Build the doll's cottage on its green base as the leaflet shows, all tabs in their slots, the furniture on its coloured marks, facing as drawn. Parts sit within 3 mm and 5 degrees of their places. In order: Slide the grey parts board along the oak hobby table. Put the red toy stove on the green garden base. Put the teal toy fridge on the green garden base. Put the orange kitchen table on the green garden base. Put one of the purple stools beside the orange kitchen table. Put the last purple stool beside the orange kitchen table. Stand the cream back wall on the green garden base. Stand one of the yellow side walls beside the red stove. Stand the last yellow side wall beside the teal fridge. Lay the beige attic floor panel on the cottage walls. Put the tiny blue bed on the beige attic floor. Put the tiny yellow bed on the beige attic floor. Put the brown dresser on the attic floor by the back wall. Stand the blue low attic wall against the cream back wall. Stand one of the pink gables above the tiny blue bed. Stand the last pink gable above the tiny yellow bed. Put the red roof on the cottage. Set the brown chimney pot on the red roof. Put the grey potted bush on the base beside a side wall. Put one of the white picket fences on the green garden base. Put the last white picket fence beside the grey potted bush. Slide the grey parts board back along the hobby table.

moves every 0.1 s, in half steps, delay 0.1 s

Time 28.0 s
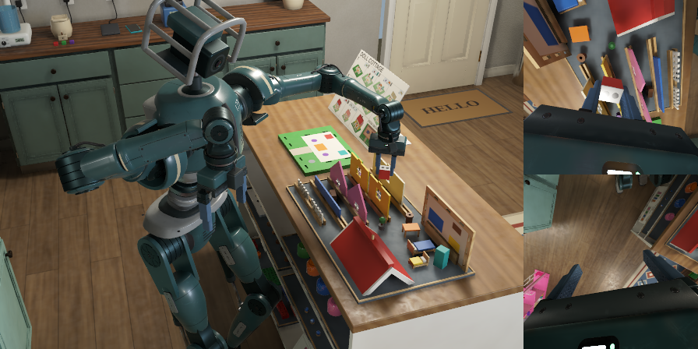C533 R474690513500600500556500583110e402659509 L592756654501600500404501527032e549701716

B475521500
B483514500
B492507500
hold
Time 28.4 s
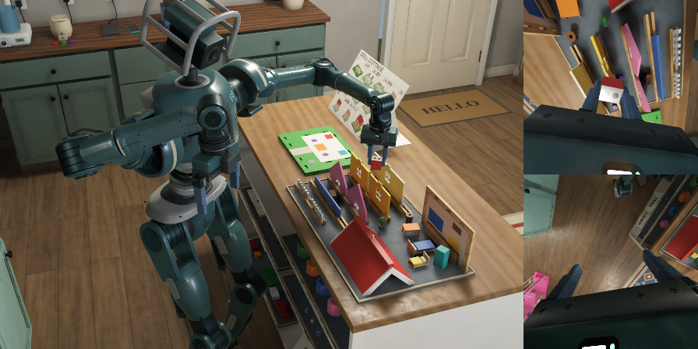C533 R471690524500600500556500583110e400659519 L589756664501600499404501527032e546701726

hold
hold
hold
hold
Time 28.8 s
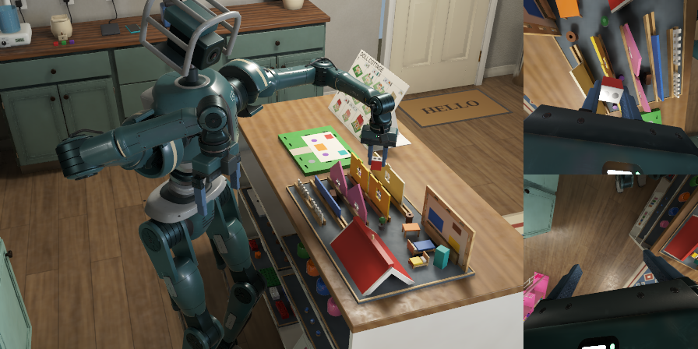C533 R471690523500600500556500583110e400659519 L589756663501600500404501527032e546701725

hold
hold
L496502515500496500500
L493504534500490500500
L487506559500480500500
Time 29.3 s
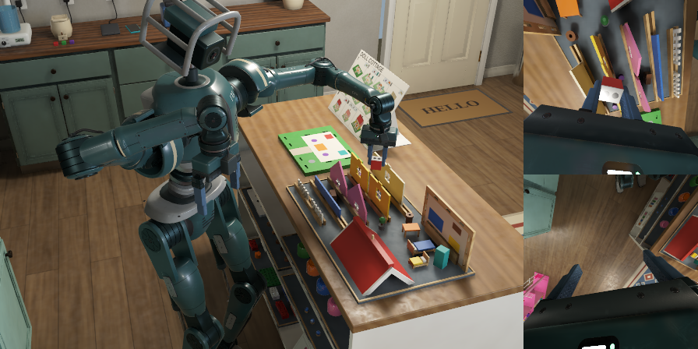C533 R471690523500600500556500583110e400659519 L588757667501600500403501523032e545700728

L483508578500472500500
L481508588500466500500
L479510589501462502500
L480510586501462502500
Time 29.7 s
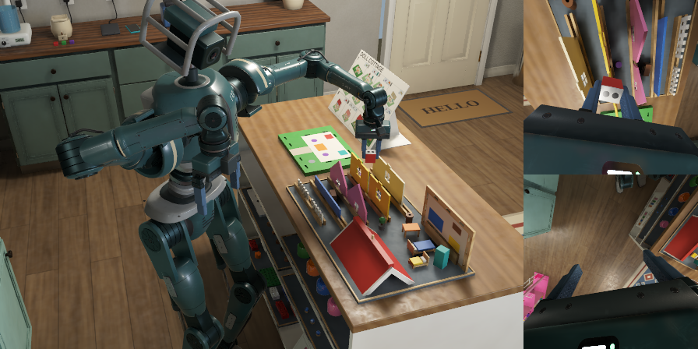C533 R471690523500600500556500583110e400659519 L585758684501600500400501500032e534695739

L482510581500462500500
L484508575500462500500
L483506574500462500500
L485508573500462500500
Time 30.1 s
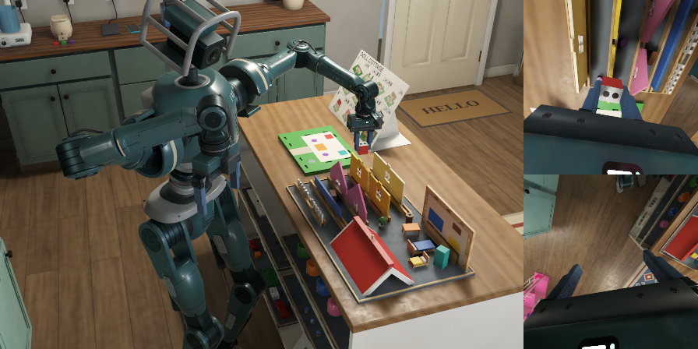C533 R471690523500600500556500583110e400659519 L581760698501600500403500476032e524689747

L484508571500462500500
L485508568500462500500
L485508568500462500500
L486506566501462502500e466484513
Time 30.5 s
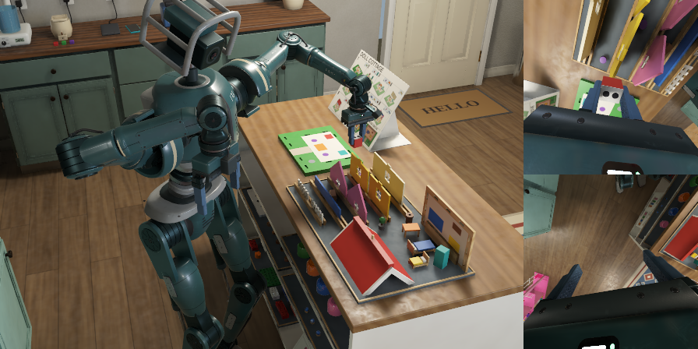C533 R471690523500600500556500583110e400659519 L578762713501600500413500450032e516683751

L486506566501462502500e468488512
L486506566500462500500e468488512
L486506566500462500500
L486508566500462500500
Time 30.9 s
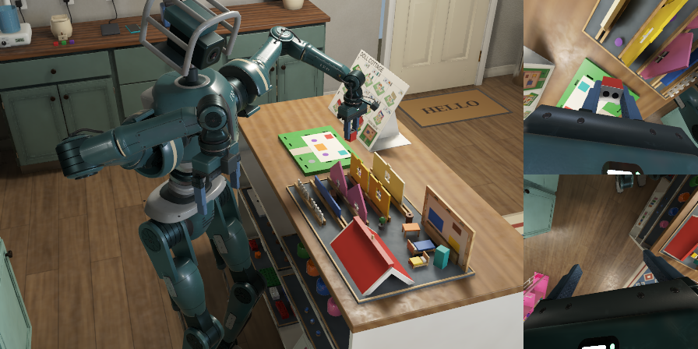C533 R471690523500600500556500583110e400658519 L575763727500600500431500428032e509680753

L486508566502464499500
L484508567502464499500
L484506567500462500500
L485506568500462500500
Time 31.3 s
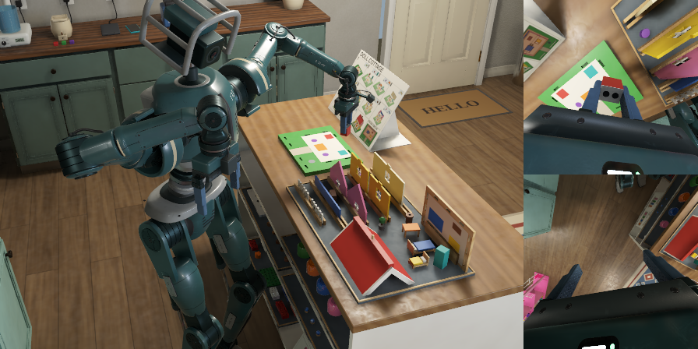C533 R471690523500600500556500583110e400658519 L572765741500600500453500412032e505678754

L485508568500462500500
L484508571500462500500
L484508571500462500500
L483512574503462501500e493510503
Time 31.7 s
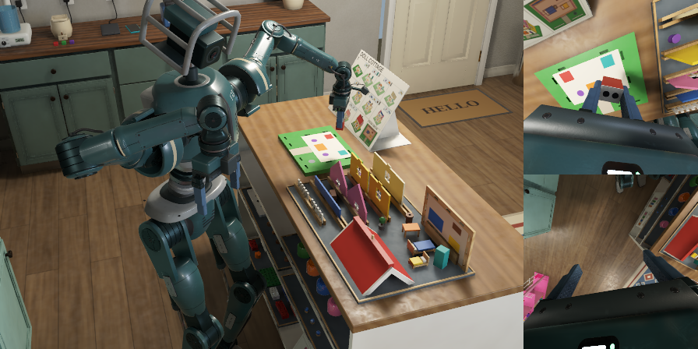C533 R471690523500600500556500583110e400658519 L568767758500600499483499401032e502677755

L484514575503462501500e495512502
L484520580500462500500
L483526583500464500500
L483540583502464499500
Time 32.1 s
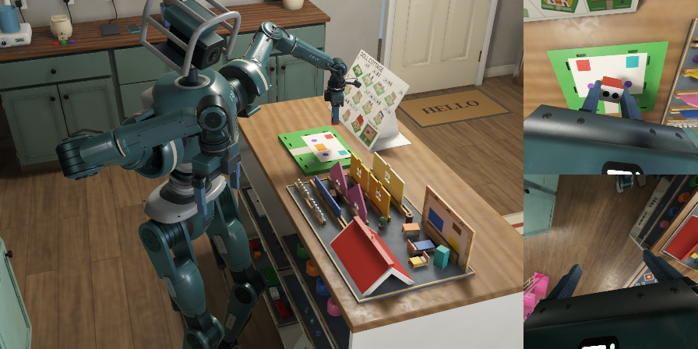C533 R471690523500600500556500583110e400659519 L565771775500600499511499401032e502680755

L484554575502466499500
L487564559502474499500
L492566536502484499500
L497552517
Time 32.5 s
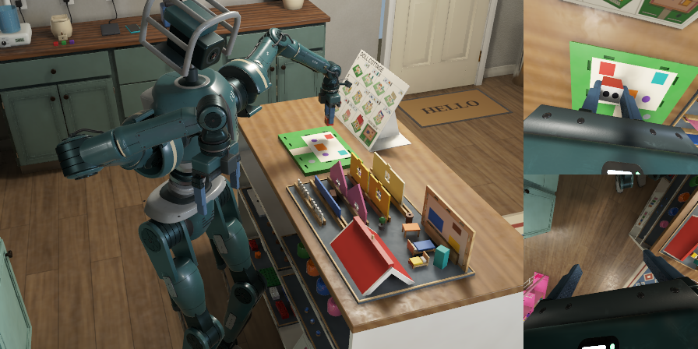C533 R471690523500600500556500583110e400659519 L562782786500600500529500404032e509687754

L499534507
L498516501
L500506500
hold
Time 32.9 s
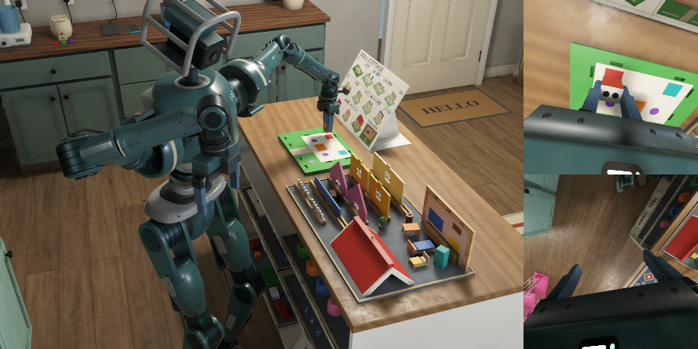C533 R471690523500600500556500583110e400659519 L562789788500600500530500405032e512689753

hold
hold
L505508498500498500500
L512518497
L510524498
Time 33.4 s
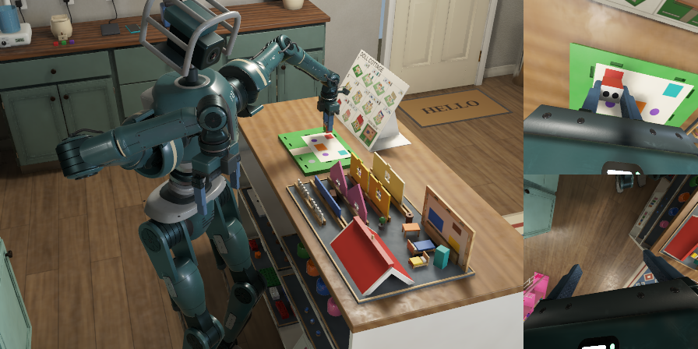C533 R471690523500600500556500583110e400659519 L562790788500600500531500405032e514691752

L504522500
L500520500
L500516500
L500510500
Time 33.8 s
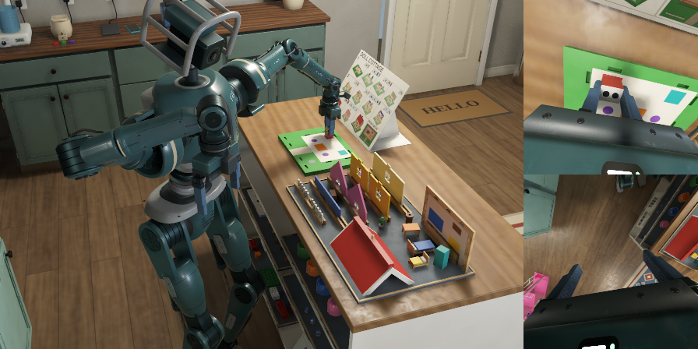C533 R471690523500600500556500583110e400659519 L563795787500600500531500405032e518693751

hold
hold
hold
hold
L501502502500500500511
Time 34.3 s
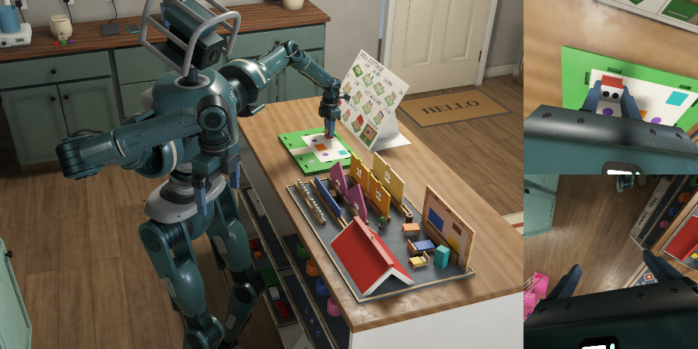C533 R471690523500600500556500583110e400659519 L563795787500600500531500405032e518693750

hold
hold
hold
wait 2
L500486500
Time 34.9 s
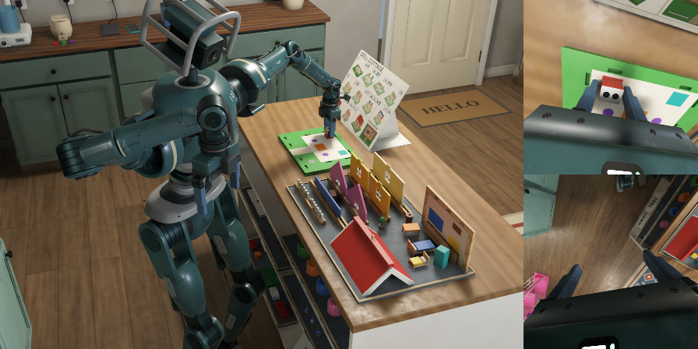C533 R471690523500600500556500583110e400659519 L564795788500600500531500405043e518693750

L499468498
L500442496
L503420488499500498506
L512412464499498498500
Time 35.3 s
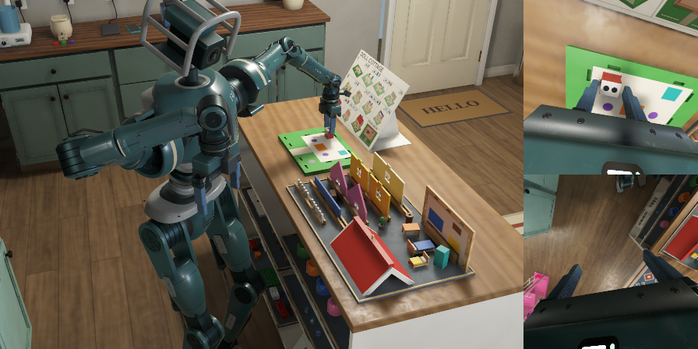C533 R471690523500600500556500583110e400659519 L564786787500600500531500405043e511687753

L522418437500496500500
L530436416502494499500e473462503
L533454404501492497500
L537468398501490497500
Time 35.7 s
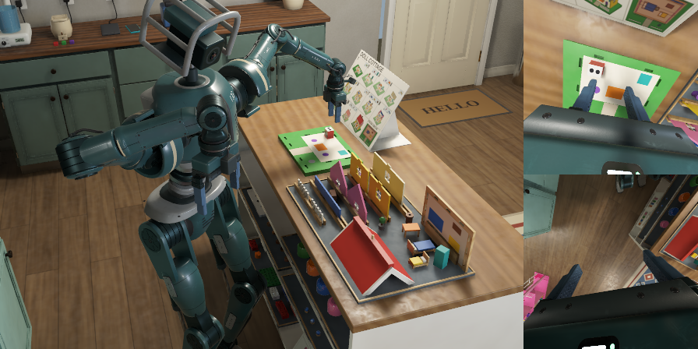C533 R471690523500600500556500583110e400658519 L568770773502600502534501406049e504678754

L535476394501490497500
L537484393501490497500
L537488393501490497500
L537490393501490497500e530518493
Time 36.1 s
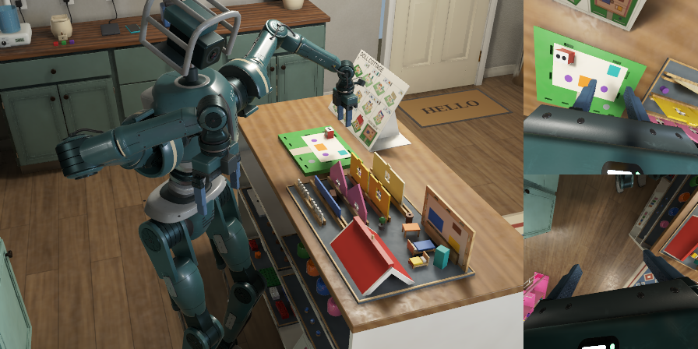C533 R471690523500600500556500583110e400658519 L576766751504600503541501409049e508676753

L537488393501490497500
L537488393501490497500
L536488396501492497500
L532490406501494497500
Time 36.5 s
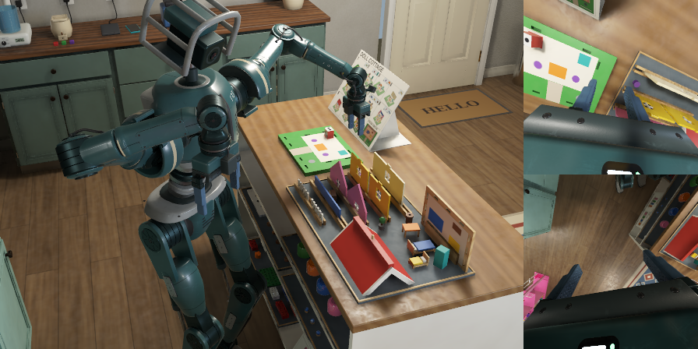C533 R471690523500600500556500583110e400659519 L585763726506600505548502412049e517682750

L526492422501494497500
L518494443
L514496463
L507498481
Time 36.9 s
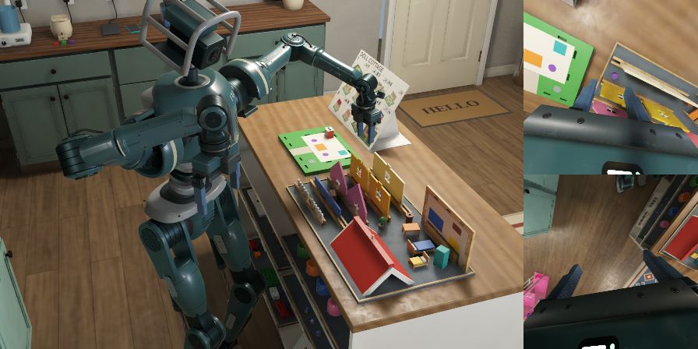C533 R471690523500600500556500583110e400659519 L589761714507600506550502414049e523687747

hold
hold
hold
B502498500
B508493500
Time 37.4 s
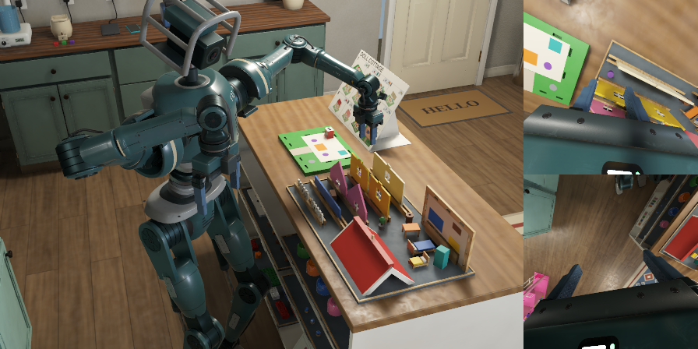C533 R471690523500600500556500583110e400659518 L589761712507600506550501414049e524687747

B516486500
B524480500
B531474500
B536469500
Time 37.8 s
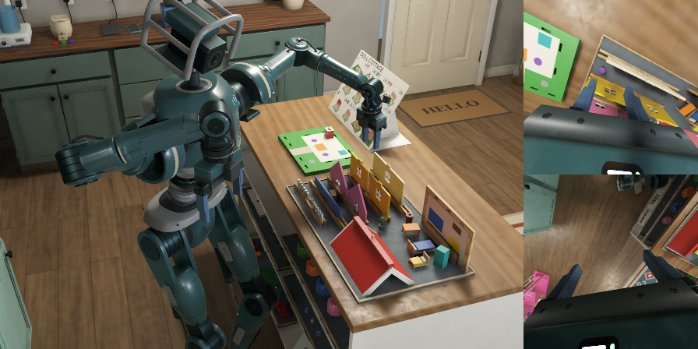C533 R475690512500600500556500583110e403659507 L593761701507600505550501413049e527687735

B539466501
B541466501
B540466500
B537468500
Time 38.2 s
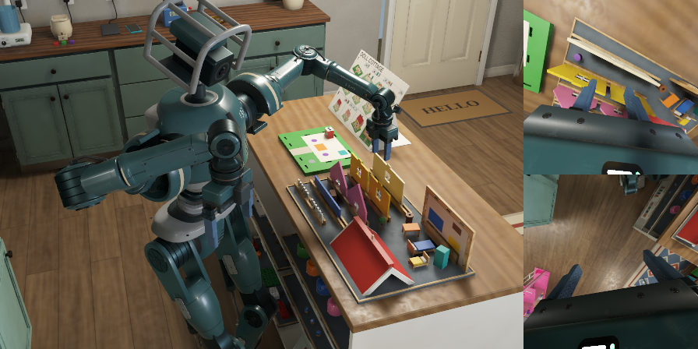C533 R481690490500600500556500583110e409659486 L599761679507600506550501414049e533687714

B533472500
B527478500
B519484500
B510491500
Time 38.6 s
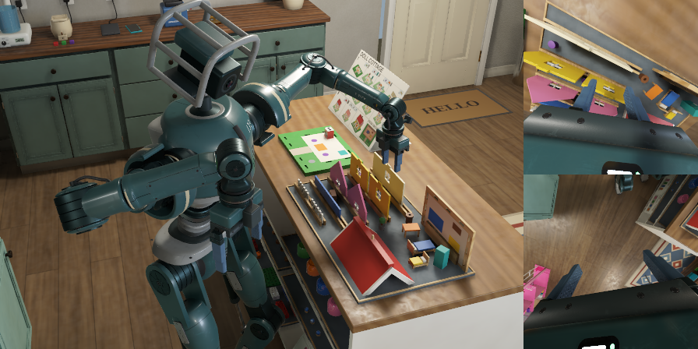C533 R485691474500600500556500583110e413659471 L603761664507600506550502414049e537687699

hold
hold
hold
hold
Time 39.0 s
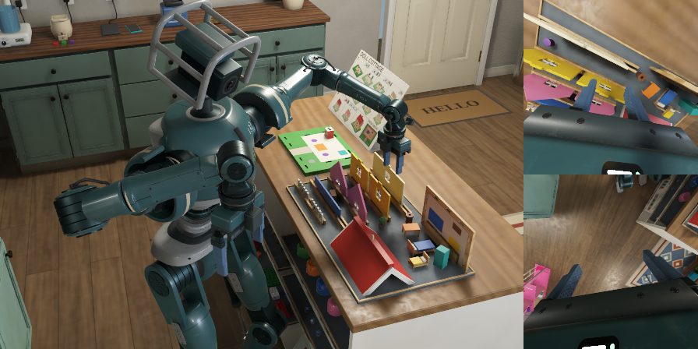C533 R485690475500600500556500583110e413659470 L603761664507600506550501414049e537687698

hold
hold
hold
L505502487
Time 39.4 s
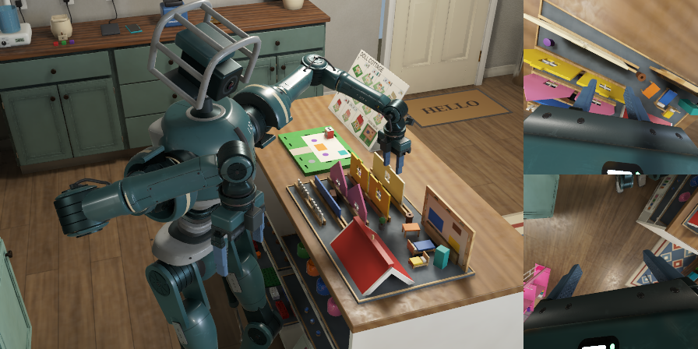C533 R485690474500600500556500583110e413659470 L603761664507600506550501414049e537687698

L511502466500498500500
L520504438502496499500
L530506416501494497500
L536508400501494497500
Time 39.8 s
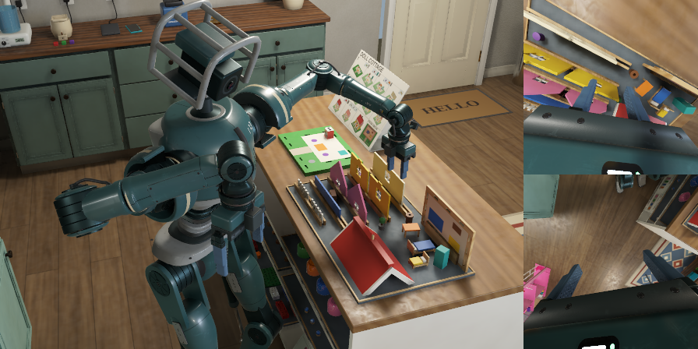C533 R485690474500600500556500583110e413659470 L607762652507600506552502415049e544693693

L537508393501492497500
L536510391503492497500
L536508391502490495500
L537508393502490495500
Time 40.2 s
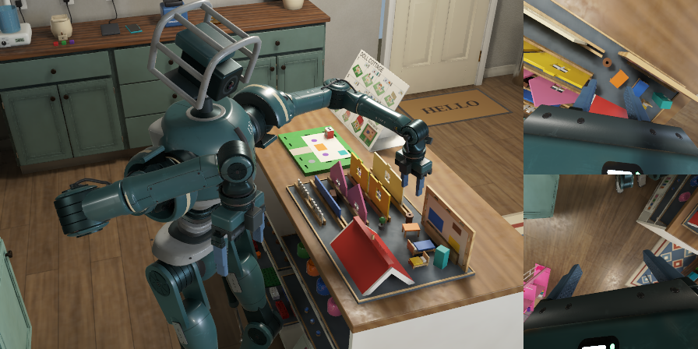C533 R485690474500600500556500583110e413659470 L615764627510599508559501419049e557704679

L537510393502490495500
L536514391502490495500
L537518393500492496500e541522398
L536526396500492496500e535516394
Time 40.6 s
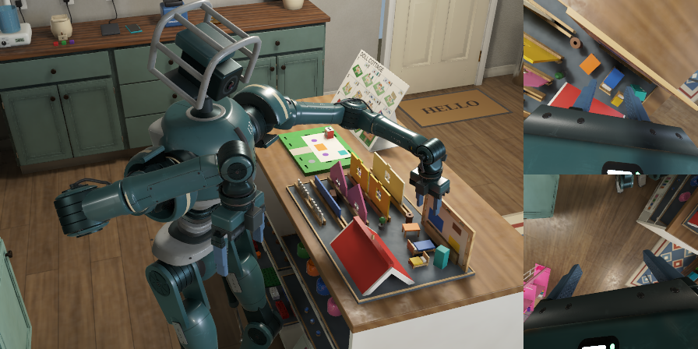C533 R485690474500600500556500583110e413659470 L623767604511599510564500423049e567711658

L534534401500492496500
L526548422501494497500
L520554447501496497500
L510548474
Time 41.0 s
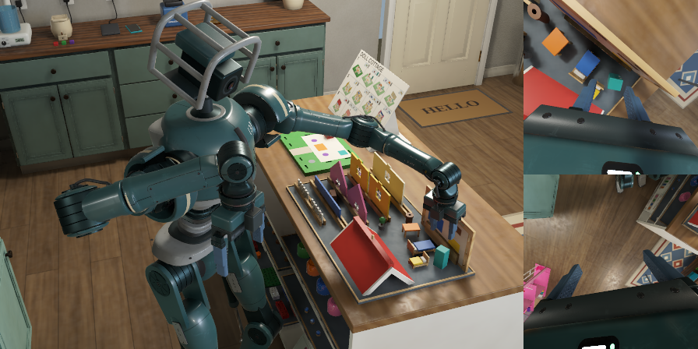C533 R485690474500600500556500583110e413659470 L628776590512599511567500426049e571715639

L503534492
L500518500499500498500
L500508500
hold
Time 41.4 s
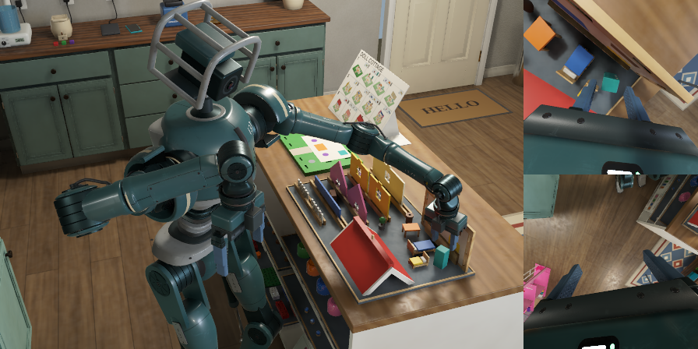C533 R485690474500600500556500583110e413659470 L628780589513598511568500426049e570717636

hold
hold
L500504500497500503500
L500510500493500508500
L499518498486498513500
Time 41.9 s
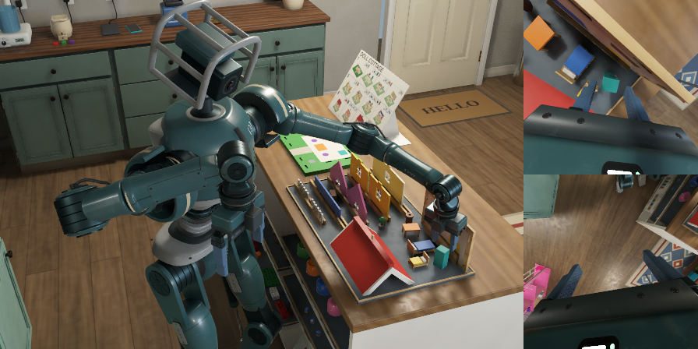C533 R485690474500600500556500583110e413659470 L628781588511599510567500426049e570717636

L499526498483498516500
L499534498487498515500
L499540498493500508500
L500536500497500503500
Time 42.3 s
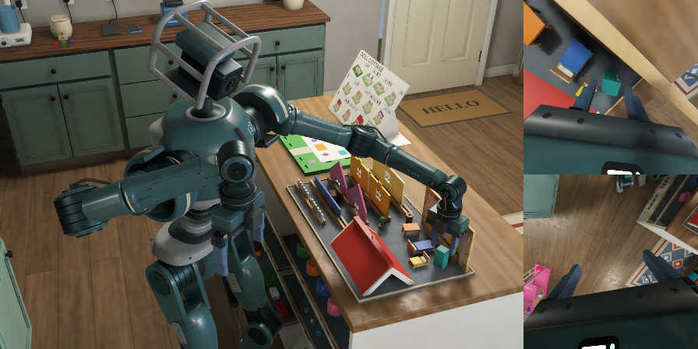C533 R485690474500600500556500583110e413659470 L628787588501600500568500427049e569720633

L500526500
L500512500
hold
L500500500
